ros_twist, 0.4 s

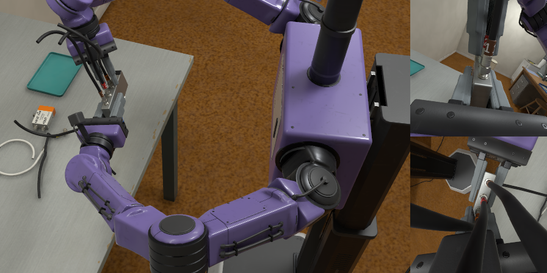R 512 -18 1153, -33 17 -93, 87 44 -23, 16. L 500 2 1109, -3 -100 0, -97 3 25, 24. Camera 231 833 2049, 4 -63 -78, -99 -11 4

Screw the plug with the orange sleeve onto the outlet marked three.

right_twist: {linear: {x: -0.005, y: 0.000, z: 0.003}, angular: {x: -0.36, y: -0.03, z: -1.36}}
right_gripper: {position: 0.000}
left_twist: {linear: {x: 0.000, y: 0.000, z: 0.000}, angular: {x: 0.00, y: 0.00, z: 0.00}}
left_gripper: {position: 0.000}
